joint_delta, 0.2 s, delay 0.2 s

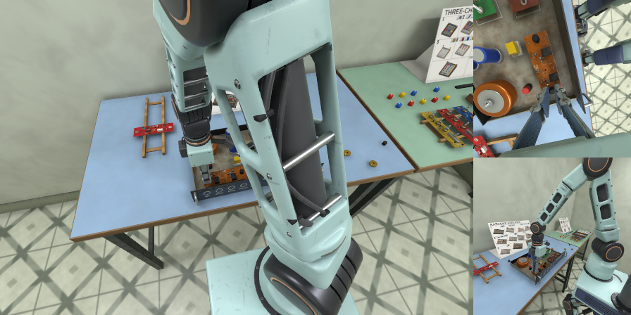R joints -38 20 -17 130 11 31 101, 361 140 56, -1 0 -100, -100 -2 1, 13. Torso joints 318. Base. Camera -8 120 644, 58 -12 -81, -21 -98 0

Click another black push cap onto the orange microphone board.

R506518507500509485492487 B500500500
